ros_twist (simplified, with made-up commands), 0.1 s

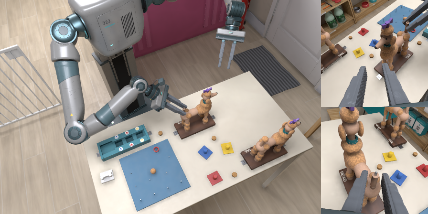R 545 52 1008, 55 53 -64, 69 -72 0, 28. L 518 322 1111, 45 -57 -68, -79 -62 0, 32. Base. Camera 1036 -337 2018, -48 26 -84, 58 81 -8

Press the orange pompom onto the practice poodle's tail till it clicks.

right_twist: {linear: {x: -0.021, y: -0.166, z: 0.005}, angular: {x: 0.00, y: 0.00, z: -0.13}}
right_gripper: {position: 0.030}
left_twist: {linear: {x: 0.000, y: 0.000, z: 0.000}, angular: {x: 0.00, y: 0.00, z: 0.00}}
left_gripper: {position: 0.032}
cmd_vel: {linear: {x: 0.000, y: 0.000}, angular: {z: 0.00}}
